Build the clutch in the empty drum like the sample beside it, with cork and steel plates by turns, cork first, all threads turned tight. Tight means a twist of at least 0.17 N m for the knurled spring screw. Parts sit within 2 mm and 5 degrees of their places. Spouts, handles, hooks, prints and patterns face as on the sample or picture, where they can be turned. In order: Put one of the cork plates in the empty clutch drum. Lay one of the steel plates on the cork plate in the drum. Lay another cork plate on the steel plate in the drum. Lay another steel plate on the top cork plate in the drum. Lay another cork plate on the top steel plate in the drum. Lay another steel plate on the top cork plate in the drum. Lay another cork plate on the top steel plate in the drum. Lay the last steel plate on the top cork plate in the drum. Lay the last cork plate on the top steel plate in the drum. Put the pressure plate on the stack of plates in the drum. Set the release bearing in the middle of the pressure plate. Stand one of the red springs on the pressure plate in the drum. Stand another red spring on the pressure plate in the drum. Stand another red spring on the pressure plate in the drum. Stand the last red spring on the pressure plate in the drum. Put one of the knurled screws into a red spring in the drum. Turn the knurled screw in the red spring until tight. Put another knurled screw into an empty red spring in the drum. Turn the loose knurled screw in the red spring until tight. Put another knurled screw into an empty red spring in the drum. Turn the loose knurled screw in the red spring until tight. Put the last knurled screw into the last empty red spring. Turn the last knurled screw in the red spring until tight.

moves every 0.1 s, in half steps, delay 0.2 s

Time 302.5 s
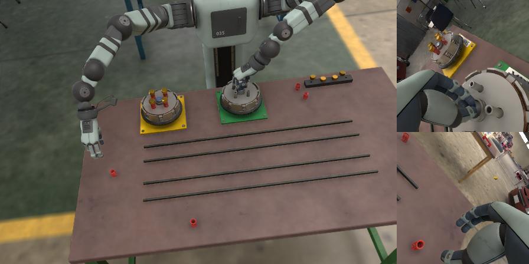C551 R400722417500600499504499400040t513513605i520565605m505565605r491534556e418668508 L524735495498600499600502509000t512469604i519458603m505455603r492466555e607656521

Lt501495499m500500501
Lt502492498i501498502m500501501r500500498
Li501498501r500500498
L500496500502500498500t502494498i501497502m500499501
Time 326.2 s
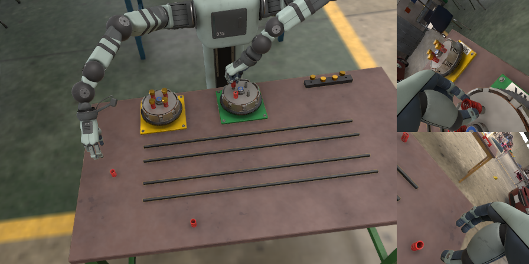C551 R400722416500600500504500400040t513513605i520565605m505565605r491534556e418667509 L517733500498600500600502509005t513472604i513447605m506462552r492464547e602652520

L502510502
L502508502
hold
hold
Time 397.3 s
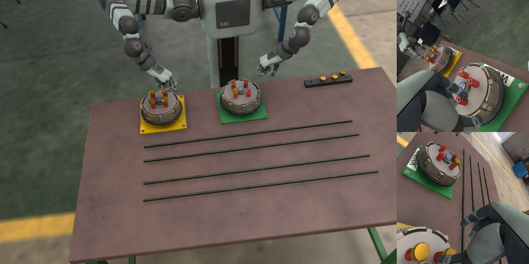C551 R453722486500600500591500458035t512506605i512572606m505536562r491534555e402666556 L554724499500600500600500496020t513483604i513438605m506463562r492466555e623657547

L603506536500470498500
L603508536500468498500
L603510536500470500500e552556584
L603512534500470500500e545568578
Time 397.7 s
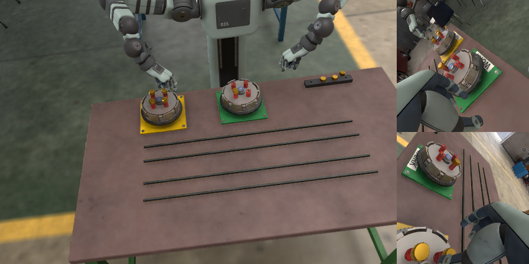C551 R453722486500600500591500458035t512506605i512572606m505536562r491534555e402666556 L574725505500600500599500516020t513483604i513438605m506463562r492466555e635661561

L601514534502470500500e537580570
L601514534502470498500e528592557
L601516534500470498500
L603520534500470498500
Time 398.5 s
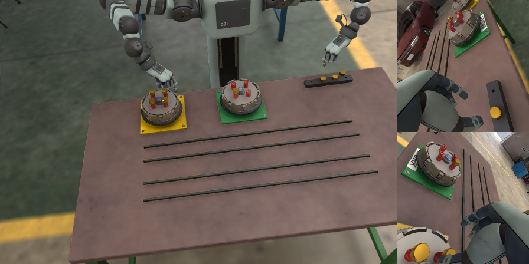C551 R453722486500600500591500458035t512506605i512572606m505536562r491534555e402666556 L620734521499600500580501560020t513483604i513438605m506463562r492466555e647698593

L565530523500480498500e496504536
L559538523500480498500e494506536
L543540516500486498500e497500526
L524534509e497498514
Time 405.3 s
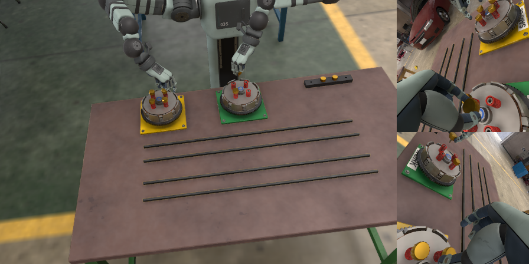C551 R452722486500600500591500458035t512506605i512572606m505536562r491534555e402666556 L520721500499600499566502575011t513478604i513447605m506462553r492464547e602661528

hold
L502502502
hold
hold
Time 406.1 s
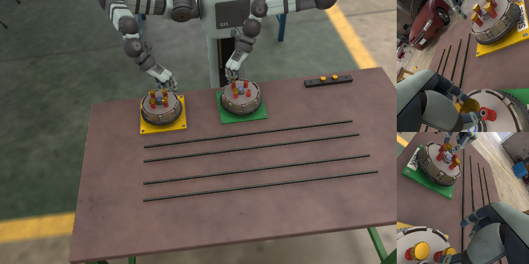C551 R452722486500600500591500458035t512506605i512572606m505536562r491534555e402666556 L516727499498600499566502575011t513478604i513447605m506462553r492464547e598663525

hold
hold
Lt501482494i503515495
L502500502
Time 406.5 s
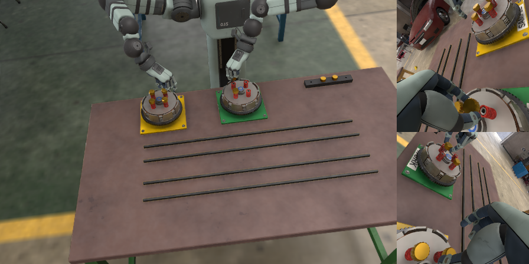C551 R453722486500600500591500458035t512506605i512572606m505536562r491534555e402666556 L516727500498600499566502575011t513478604i513447605m506462553r492464547e599663525

L504504500506500506500
L504508500512500511500
L506508500510500510500
L504508500508500508500
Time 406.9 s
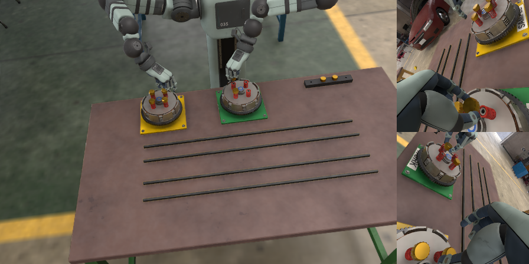C551 R452722486500600500591500458035t512506605i512572606m505536562r491534555e402666556 L516727499496600500566502575010t513476604i514446605m506462553r492464547e600664525

L502510502
L502510502
L502508504
L502508504t503484495i501517494
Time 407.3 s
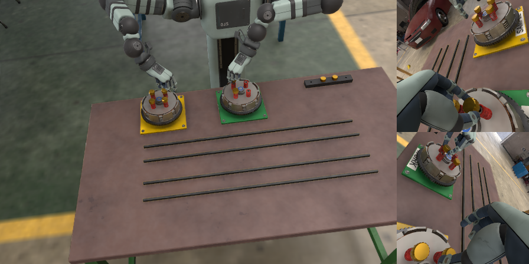C551 R453722486500600500591500458035t512506605i512572606m505536562r491534555e402666556 L517729499491599506566501575010t513476604i514446606m506462553r492464547e603668525

hold
hold
L502498502
hold
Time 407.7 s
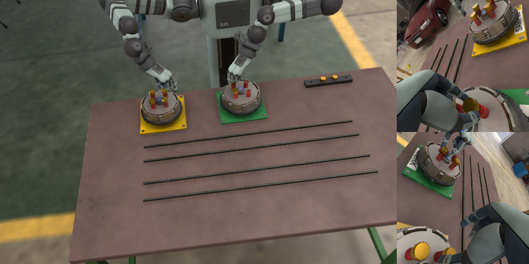C551 R453722485500600500591500458035t512506605i512572606m505536562r491534555e402666556 L517731499491599506566501575010t513476604i513446606m506462553r492464547e603669525

Lt502488497i502513496
Lt501496499i501505499
Lt500501500i500499500
hold
Li500499500
Lt500501500
Lt500503500i500498500
Lt500506500i500494499m500501503r500501502
Lm500500505r500501504
Lt500502501i500497500m499500505r500502505
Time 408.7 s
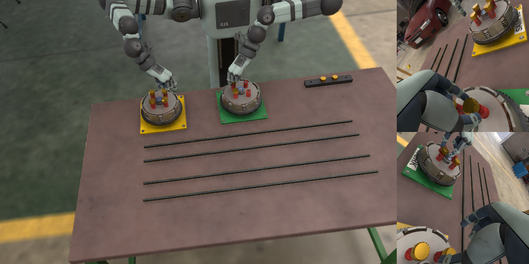C551 R453722486500600500591500458035t512506605i512572606m505536562r491534555e402666556 L517731499491599506566501575016t513481604i513441606m506462554r492465548e603669525

L504498504m499500505r500501505
L514498511492500490500t500499500m500501504r500500504
L521498519487500481500m500501503r500500503
L509498522491500486500
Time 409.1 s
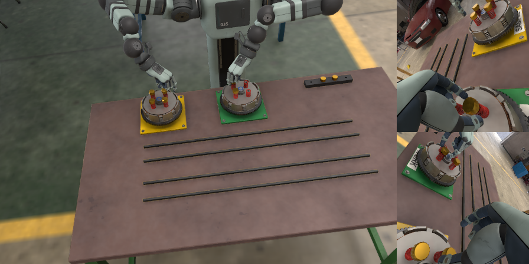C551 R453722486500600500591500458035t512506605i512572606m505536562r491534555e402666556 L517731500492599506566501575020t513483605i513438606m505463560r492466553e604669525

L495498522m500500501
L495500530i501507499e490500496
L504500538i502510499
L529500535i502513499
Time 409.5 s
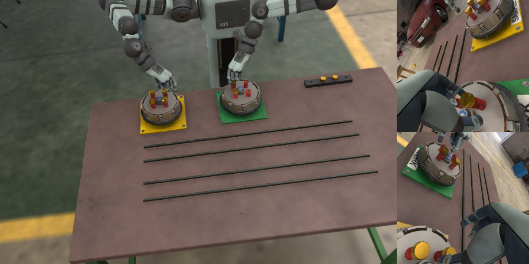C551 R452722485500600500591500458035t512506605i512572606m505536562r491534555e402666556 L518731504500600500566500575023t513482604i511430606m505463562r492466555e599664525

L549500522i501516498
L547502484i499517498
L522500453i499507499
L486500461i499497501
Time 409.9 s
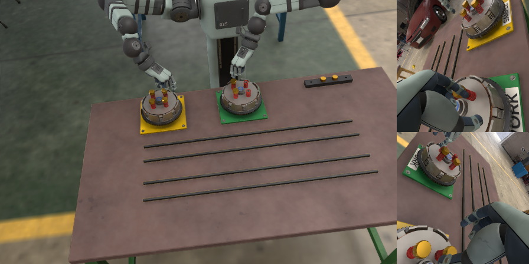C551 R452722486500600500591500458035t512506605i512572606m505536562r491534555e402666556 L524731508500600500567500575018t513482604i514441605m505463562r492466555e604663527

L460500488i499494501
L464498508
L475498521i500496500
L487498533i501500500e488502493
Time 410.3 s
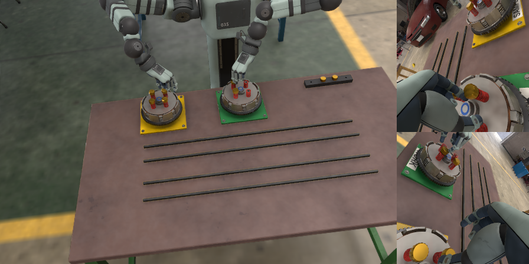C551 R453722485500600500591500458035t512506605i512572606m505536562r491534555e402666556 L521731501501600500566499575018t513482604i512440605m505463562r492466555e602665526

L502498540i502505500
L529500535500502500500i502509500
L549500522i501513499
L547500486i500515499
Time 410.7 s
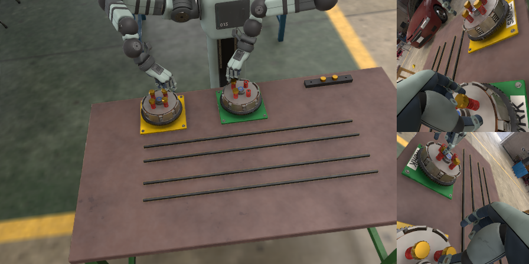C551 R452722485500600500591500458035t512506605i512572606m505536562r491534555e402666556 L518731507500600500567500575024t513482604i513429606m505463562r492466555e599664525

L526502453i498510499
L488502461i499500500
L463500486i499496500
L464498508
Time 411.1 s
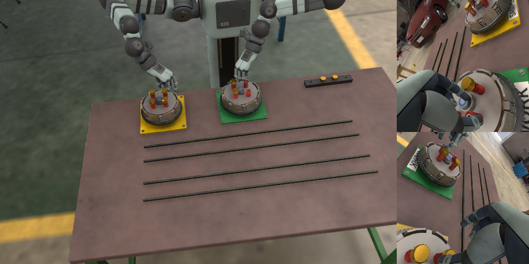C551 R453722486500600500591500458035t512506605i512572606m505536562r491534555e402666556 L525731502500600500566500575017t513483604i514443605m505463562r492466555e606666528

L475496523i500495501
L487496533e488502493
L502498538
L529500535i502508499
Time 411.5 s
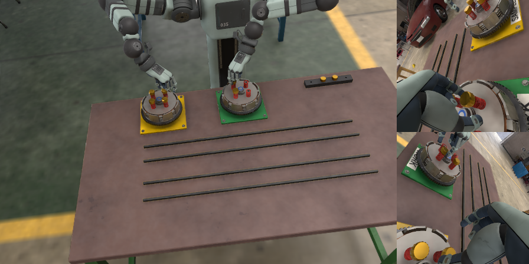C551 R452722485500600500591500458035t512506605i512572606m505536562r491534555e402666556 L518731503500600500566500575022t513482604i511432606m505463562r492466555e600664525

L551500522i501511499
L547500486i500513499
L526500453i498510499
L490500462i499501500
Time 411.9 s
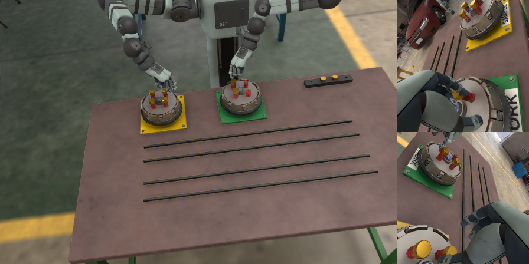C551 R452722486500600500591500458035t512506605i512572606m505536562r491534555e402666556 L523731508500600500567500574020t513483604i514438605m505463562r492466555e603664527

L465500486i499497500
L464498508
L473498523i500495500
L487498533i501500500
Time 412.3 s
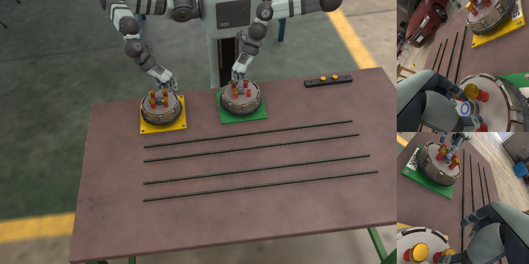C551 R453722485500600500591500458035t512506605i512572606m505536562r491534555e402666556 L521732501501600500566499575018t513482604i512440605m505463562r492466555e603665526

L504498538
L531498535i502508500e526504509
L551500522i501511500
L547500486i500513499
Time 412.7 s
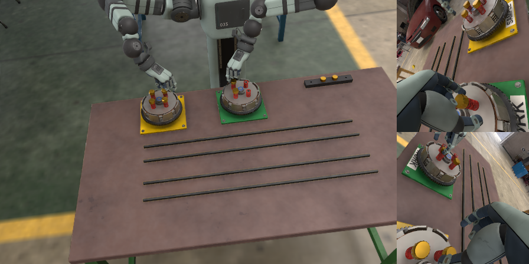C551 R452722486500600500591500458035t512506605i512572606m505536562r491534555e402666556 L518731507500600500567500574023t513482604i513430606m505463562r492466555e599663525

L526500453i498509499
L488500463i499500500
L462500488i499497500
L464498508
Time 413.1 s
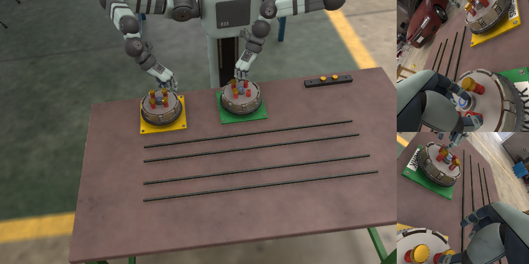C551 R453722486500600500591500458035t512506605i512572606m505536562r491534555e402666556 L525731502500600500566500575017t513483604i514442605m505463562r492466555e606666528

L473498523i500495500
L482498537
L500498542i502506500e500500500
L529500535i502510500
